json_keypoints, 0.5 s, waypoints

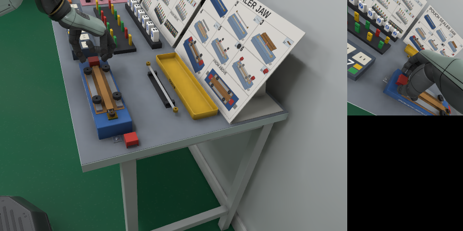R 586 87 879, 0 -1 -100, 99 -16 0, 44, tips 19 25 149, 30 88 150, 8 88 150, -14 48 80. Base. Camera 375 -690 1361, 42 61 -68, 86 -51 7
{"arm": {"points": [586.2, 87.9, 999.1, 554.7, 92.0, 879.1, 617.9, 81.9, 879.2], "thumb": [19.1, 24.8, 148.9], "index": [30.4, 87.9, 150.2], "middle": [7.7, 87.8, 149.7], "ring": [-13.8, 48.3, 79.5]}, "base": [0.0, 0.0, 0.000]}

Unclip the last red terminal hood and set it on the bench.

{"arm": {"points": [586.0, 86.6, 986.7, 556.3, 91.3, 866.6, 616.5, 81.7, 866.8], "thumb": [19.1, 27.8, 148.9], "index": [30.4, 85.0, 150.2], "middle": [7.7, 85.8, 149.7], "ring": [-13.8, 48.6, 79.1]}, "base": [-0.2, 0.0, 0.000]}
